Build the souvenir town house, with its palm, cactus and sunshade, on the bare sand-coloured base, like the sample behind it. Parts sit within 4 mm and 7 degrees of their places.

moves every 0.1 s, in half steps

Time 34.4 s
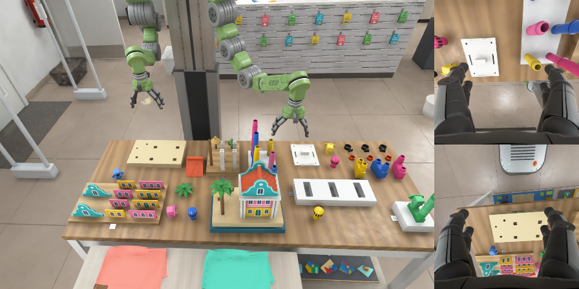C543 R404693535500600500599500489126t518426647i518574647m482574647r482426647e402657607 L574704487500600500401500512126t518574647i518426647m482426647r482574647e532666547

R499500503 L499498503
R496494502 L499492503
R496480502e499480498 L496478502e500482500
R499464503e500466500 L496464502e500466500
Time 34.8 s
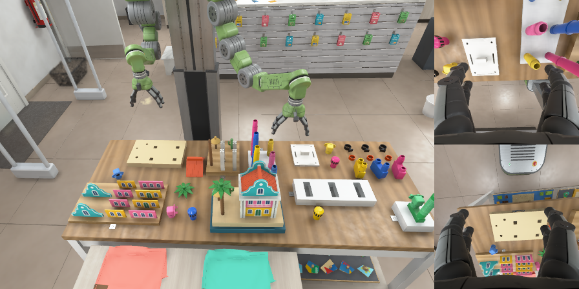C543 R404690535500600500599500489126t518426647i518574647m482574647r482426647e402655607 L574701487500600500401500512126t518574647i518426647m482426647r482574647e532665547

R499458503e500460500 L497456504e500458500
R497466504e500466500 L497464504e500464500
R497480504e500480500 L499478503e500478500
hold
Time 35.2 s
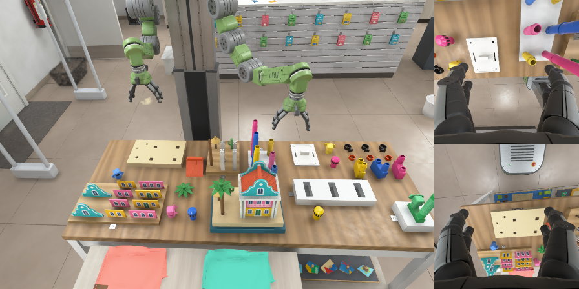C543 R404684535500600500599500489126t518426647i518574647m482574647r482426647e402648607 L574695487500600500401500512126t518574647i518426647m482426647r482574647e532657547

R498500501
hold
hold
R504502500500498500500
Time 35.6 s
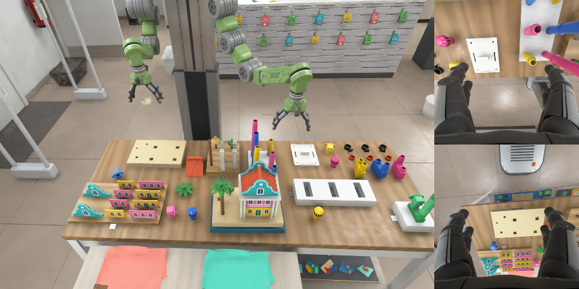C543 R404684535500600500599500489126t518426647i518574647m482574647r482426647e402648607 L574695487500600500401500512126t518574647i518426647m482426647r482574647e532657547

R531520481500486500500t500506500i500494500m500494500r500506500
R558540459499474498500t500512500i500489500m500489500r500511500
R576550447499468498500i500489500m500489500r500511500e509530445
R582554441497464499500t500509499i500489499m500489499r500511499e514526442 Le502498499
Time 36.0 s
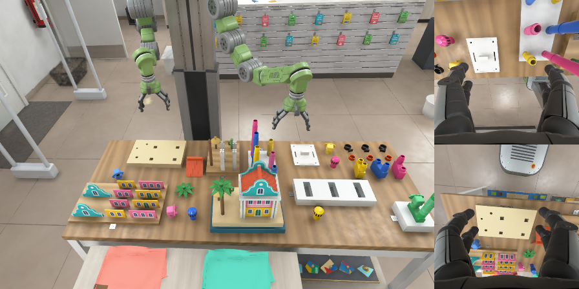C543 R417693525500600501600500508109t518438647i518563647m482563647r482437647e403653599 L574695487500600500401500512126t518574647i518426647m482426647r482574647e532657547

R583554443497466499500t500506500i500489500m500489500r500511500
R582552446499470498500t500505500i500489500m500489500r500511500
R579552448498476496500t500506500i500488500m500488500r500512500
R572546452496480497500t500507500i500489500m500489500r500511500
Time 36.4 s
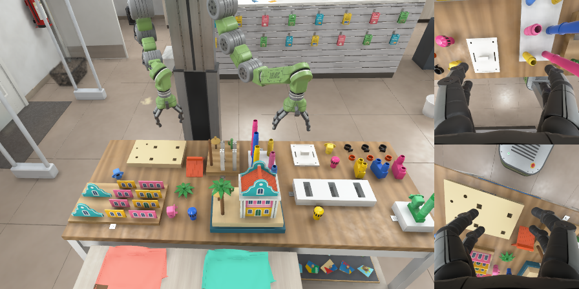C543 R435705513500600501596500529088t518445647i518549647m482549647r482451647e409658585 L574695487500600500401500512126t518574647i518426647m482426647r482574647e532657547

R549530469496486497500t500508500i500489500m500489500r500511500
R525516484t500508500i500488500m500488500r500512500
R509506495t500508500i500488500m500488500r500512500
Rt500509500i500488500m500488500r500512500
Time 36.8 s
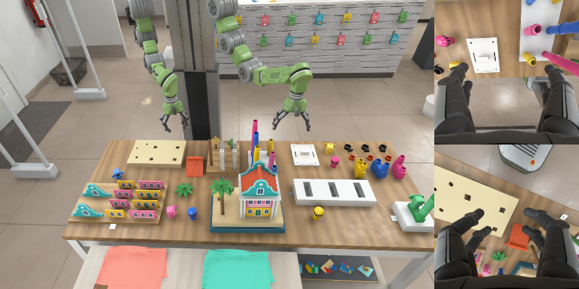C543 R440708509500600500594500533065t518455647i518536647m482536647r482464647e412660580 L574695487500600500401500512126t518574647i518426647m482426647r482574647e532657547

Rt500509500i500488500m500488500r500512500
Rt500510500i500488500m500488500r500512500
Rt500512500i500494500m500494500r500506500
Rt500512500i500494500m500494500r500506500
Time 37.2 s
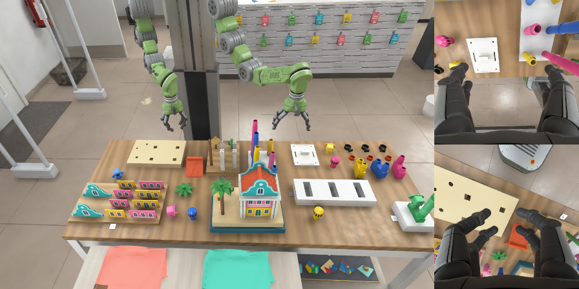C543 R440708509500600500594500533041t518468647i518524647m482524647r482476647e412660580 L574695487500600500401500512126t518574647i518426647m482426647r482574647e532657547

R496498502t500512500
Rt500503499i500492498m500492498r500508498
Rt500510497i500482494m500482494r500518494
R497498504t500501500i500499500m500499500r500501500
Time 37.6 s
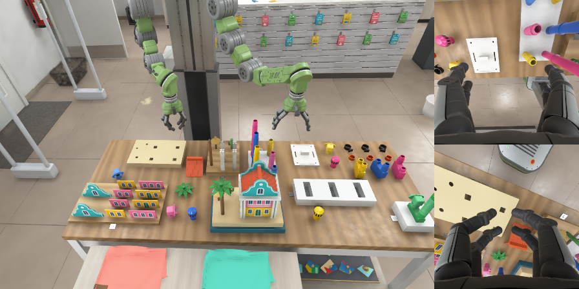C543 R440708509501600500594500533019t518478645i518513644m482513644r482487644e412660580 L574695487500600500401500512126t518574647i518426647m482426647r482574647e532657547

Rt500508498i500493498m500493498r500507498
Rt500499502i500510503m500510503r500490503
B500503500
B500510502
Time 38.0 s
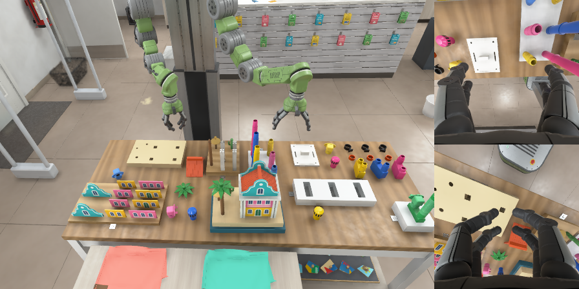C543 R440708509501600500594499533024t518479647i518519646m482519646r482481646e412660580 L574695487500600500401500512126t518574647i518426647m482426647r482574647e532657547

Rt500499500 B501520503
B501531505
B501540506
B501546507
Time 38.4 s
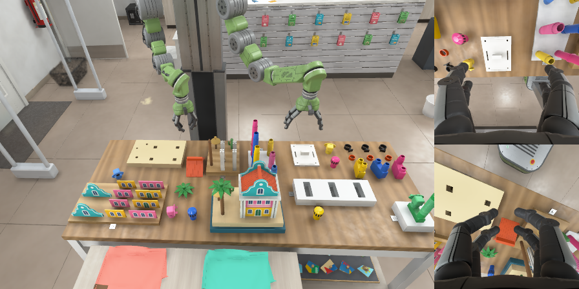C543 R456708507501600500594499535027t518478646i518521647m482521647r482479647e425660578 L590695487500600500401500510126t518574647i518426647m482426647r482574647e546657546

B501550508
B501552508
B501551508
B501547507
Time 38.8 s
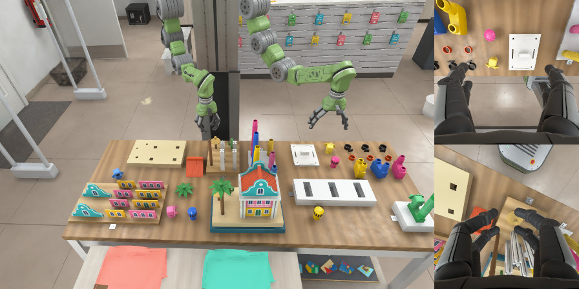C543 R483708504500600500593500537027t518478646i518521647m482521647r482479647e448660574 L617695487500600500400500507126t518574647i518426647m482426647r482574647e570657546

B500540506
B500533505
B501525504
B501514502
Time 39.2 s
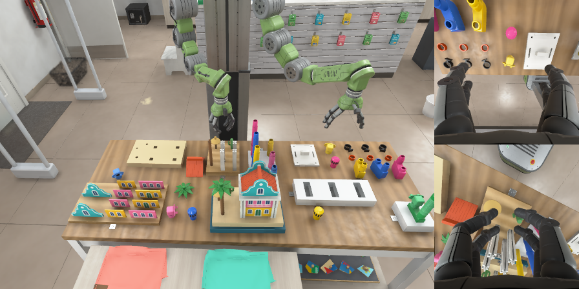C543 R498708503500600500592500538027t518478646i518521647m482521647r482479647e464660572 L632695488500600500400500506126t518574647i518426647m482426647r482574647e586657546

hold
hold
hold
hold
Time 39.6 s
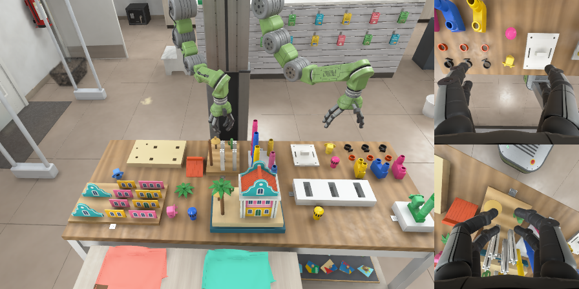C543 R496708503501600500592499538027t518478646i518521647m482521647r482479647e465660572 L631694488500600500400500506126t518574647i518426647m482426647r482574647e586657546

hold
hold
hold
L496498502
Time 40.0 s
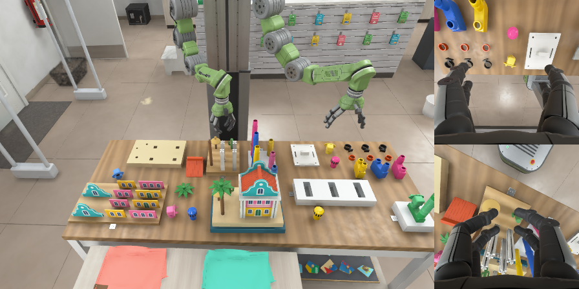C543 R498708503500600500592500538027t518478646i518521647m482521647r482479647e465660572 L633695488500600500400500506126t518574647i518426647m482426647r482574647e587657546

hold
hold
R540518478500488500500
R581538456500476500500
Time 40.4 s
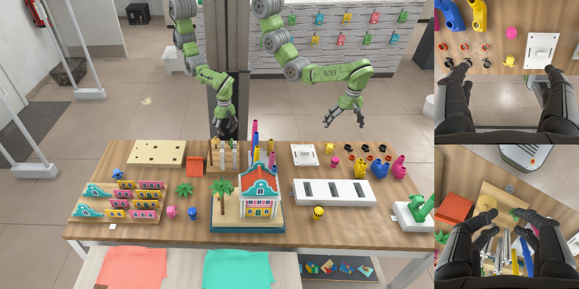C543 R500710501500600500591500542027t518478646i518521647m482521647r482479647e467660569 L631695488500600500400500506126t518574647i518426647m482426647r482574647e587657546

R567538461500478500500
R534530479499484498500
R511516496
R500502504497498499500
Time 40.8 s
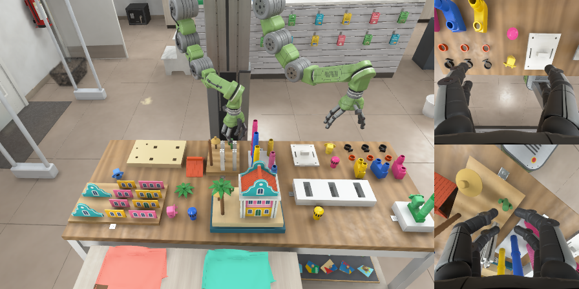C543 R511717495500600500585500552027t518478646i518521647m482521647r482479647e472660562 L632695488500600500400500506126t518574647i518426647m482426647r482574647e587657546

hold
R495498503
R498504501
R501524497
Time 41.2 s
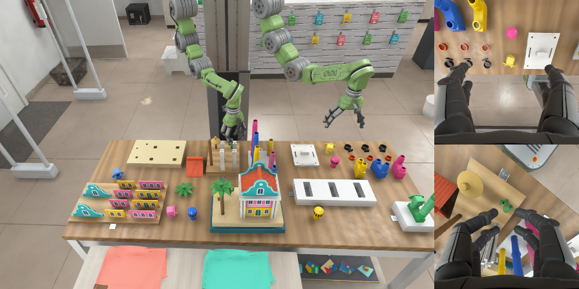C543 R510717495500600499585500552027t518478646i518521647m482521647r482479647e472660563 L632695488500600500400500506126t518574647i518426647m482426647r482574647e587657546

R499542498500498500500
R496530500
R496508502
hold
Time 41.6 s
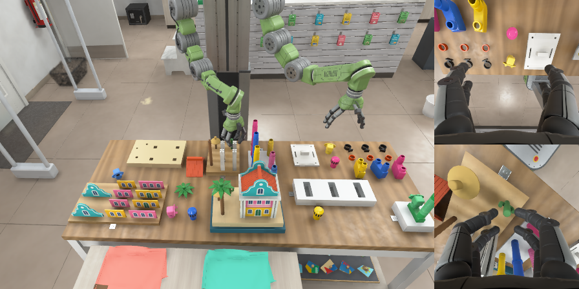C543 R510723494500600500585500553027t518478646i518521647m482521647r482479647e472662562 L632695488500600500400500506126t518574647i518426647m482426647r482574647e587657546

hold
hold
hold
R498502501t500505500i500495500m500495500r500505500
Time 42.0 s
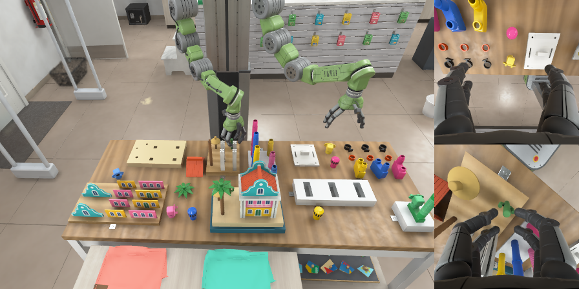C543 R510723495500600500585500553027t518478646i518521647m482521647r482479647e472662563 L632695488500600500400500506126t518574647i518426647m482426647r482574647e587657546

R498504501t500510500
Rt500505500i500495500m500495500r500505500
Rt500505500i500495500m500495500r500505500
Ri500495500m500495500r500505500
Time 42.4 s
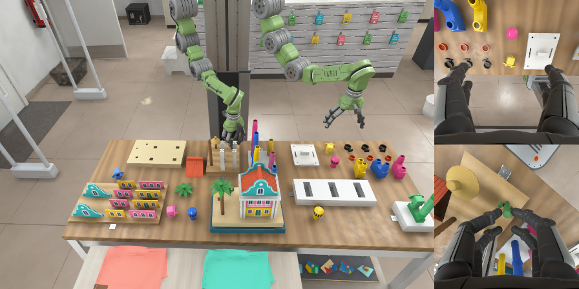C543 R510724494500600500585500553015t518486646i518516647m482516647r482484647e472662563 L632695488500600500400500506126t518574647i518426647m482426647r482574647e587657546

Rt500504499i500495498m500495498r500505498
Rt500510496i500486494m500487494r500513494
Rt500516493i500479490m500480490r500520490
Rt500516493i500479490
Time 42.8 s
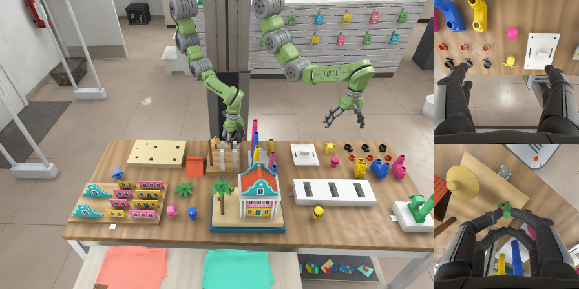C543 R510724494500600500585500553009t518489646i518513646m482506643r482494643e472662563 L632695488500600500400500506126t518574647i518426647m482426647r482574647e587657546

R499488503i500478489m500486493r500514493
R497474504t500516493i500477489m500485493r500515493
R496462502
R493450499t500516492
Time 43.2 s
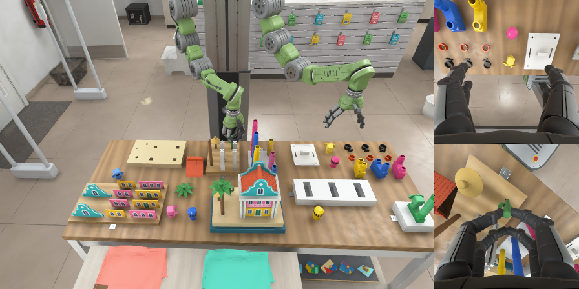C543 R510717494500600499585500553008t518489646i518513646m482505643r482495643e472661563 L632695488500600500400500506126t518574647i518426647m482426647r482574647e587657546

R466432489500502500500
R434418475500504500500
R409424472498504501500
R396440477499504503500
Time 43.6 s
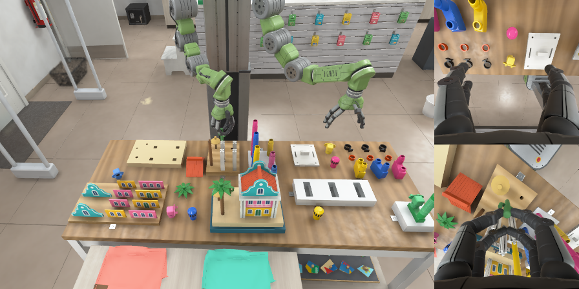C543 R498703490501600498586500551008t518489646i518513646m482505643r482495643e468655561 L632695488500600500400500506126t518574647i518426647m482426647r482574647e587657546

R384466493501504502500
R379490507
R378510519499502503500
R381520524e463508536
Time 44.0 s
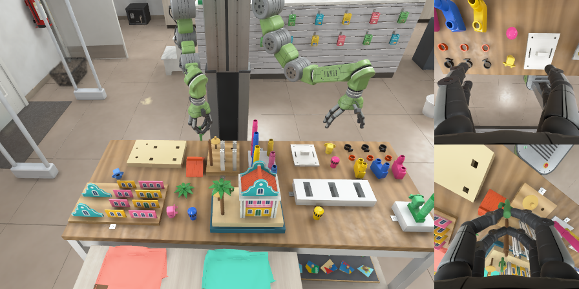C543 R469700491500600498587501549008t518489646i518513646m482505643r482495643e459655566 L632695488500600500400500506126t518574647i518426647m482426647r482574647e587657546

R383526528e466508534
R381526529e471510530
R381526529e472510524
R383526528e476508518
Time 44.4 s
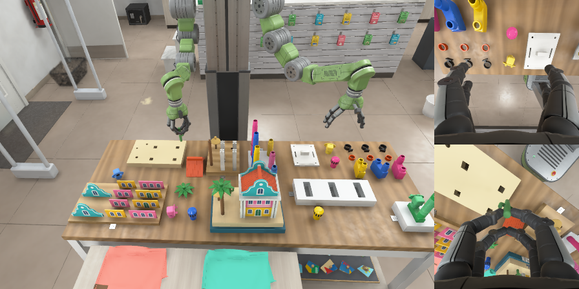C543 R447705496500600498587501549008t518489646i518513646m482505643r482495643e453657573 L632695488500600500400500506126t518574647i518426647m482426647r482574647e587657546

R383524528e477506512
R383524528e477504508
R385524527e476504502
R385524527499502503500e473504497
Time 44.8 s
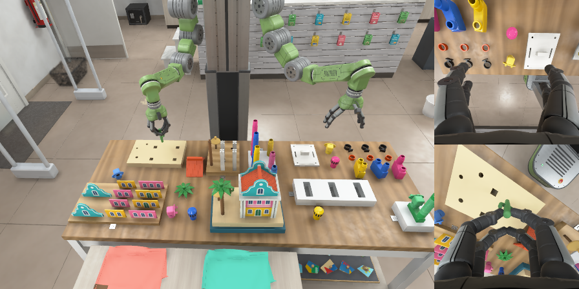C543 R419711502500600498587501549008t518489646i518513646m482505643r482495643e447658575 L632695488500600500400500506126t518574647i518426647m482426647r482574647e587657546

R387526528e471504493
R397526524e469502490
R428522519 L499498503
R462512509
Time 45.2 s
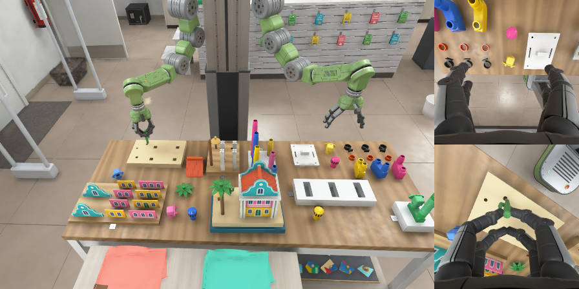C543 R401716506500600498587501549008t518489646i518513646m482505643r482495643e441658574 L632695488500600500400500506126t518574647i518426647m482426647r482574647e587657546

R486506503
R496502502
hold
hold
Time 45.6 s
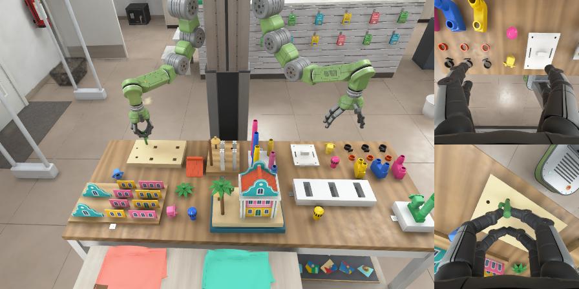C543 R399717506499600498587502549008t518489646i518513646m482505643r482495643e441659573 L632695488500600500400500506126t518574647i518426647m482426647r482574647e587657546

hold
hold
R500498504
R500500504
R500504504
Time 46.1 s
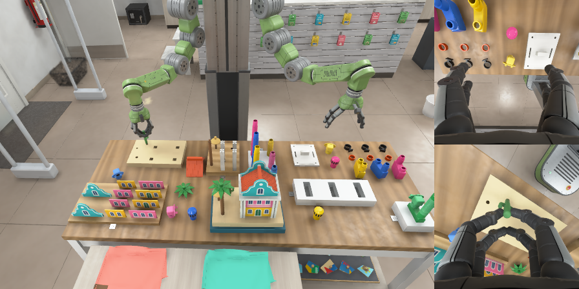C543 R399717507499600498587502549008t518489646i518513646m482505643r482495643e441659574 L632695488500600500400500506126t518574647i518426647m482426647r482574647e587657546

R499508503
R499510503
R499508503
hold
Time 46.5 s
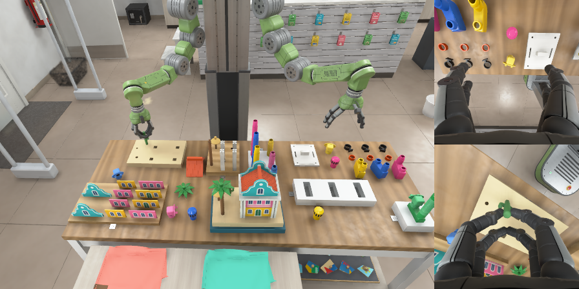C543 R400719507499600498587502549008t518489646i518513646m482505643r482495643e441660574 L632695488500600500400500506126t518574647i518426647m482426647r482574647e587657546

R498500501
hold
hold
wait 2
R501508502
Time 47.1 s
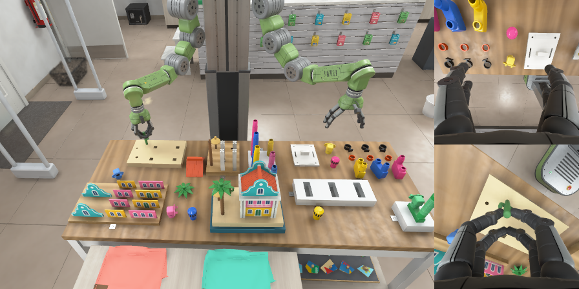C543 R399719507499600498587502549008t518489646i518513646m482505643r482495643e441660574 L632695488500600500400500506126t518574647i518426647m482426647r482574647e587657546

R501518502
R499518503
R499514503
R498508501
